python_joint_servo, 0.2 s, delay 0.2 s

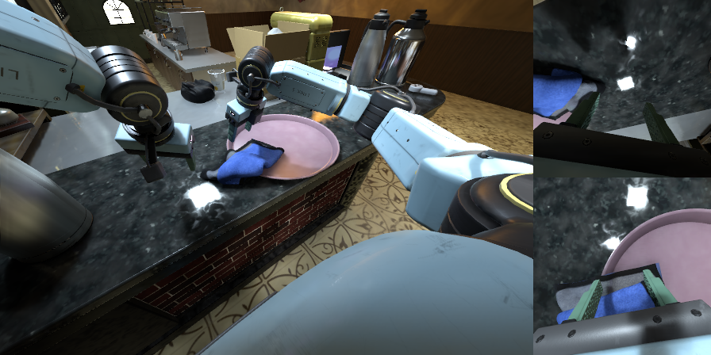R joints 73 49 -63 96 -110 85 24, 553 -270 1088, 38 10 -92, 31 -95 2, 67. L joints 131 -4 -128 94 -71 49 55, 469 -53 1122, 40 -4 -91, 49 85 17, 71. Torso joints 362. Camera 87 -46 1396, 58 -40 -71, -57 -82 0
right.servo_j([1.278, 0.863, -1.098, 1.679, -1.923, 1.479, 0.413])
right.gripper.move(0.067)
left.servo_j([2.286, -0.071, -2.228, 1.646, -1.244, 0.856, 0.954])
left.gripper.move(0.071)
torso.move(0.362)

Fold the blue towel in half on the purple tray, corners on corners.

right.servo_j([1.245, 0.928, -1.058, 1.534, -1.778, 1.375, -0.010])
right.gripper.move(0.070)
left.servo_j([2.016, -0.272, -2.124, 1.238, -1.375, 1.097, 1.494])
